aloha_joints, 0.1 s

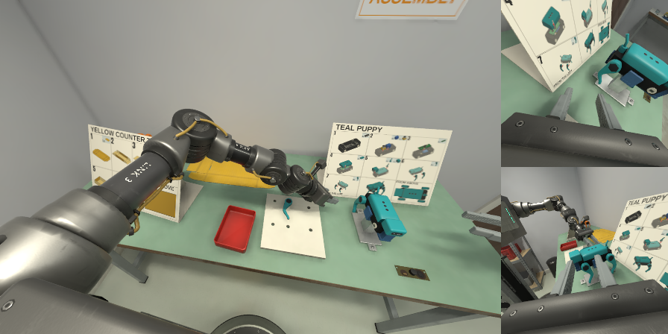R joints 66 78 -89 72 -10 83 -122, 484 -482 198, 19 98 -9, 98 -19 0, 38. L joints 89 1 -118 84 -10 -14 -69, 585 -173 91, 35 -73 -59, -86 -50 11, 44. Torso joints 705. Base. Camera 131 18 607, 71 17 -68, 23 -97 0
[1.558, 0.016, -2.062, 1.469, -0.180, -0.251, -1.196, 0.40, 1.153, 1.364, -1.546, 1.265, -0.178, 1.455, -2.131, 0.34, 0.705, 0.000, 0.000, 0.000]

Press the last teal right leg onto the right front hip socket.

[1.604, 0.002, -2.030, 1.479, -0.371, -0.250, -1.012, 0.40, 1.153, 1.364, -1.546, 1.264, -0.178, 1.456, -2.132, 0.34, 0.705, 0.000, 0.000, 0.000]
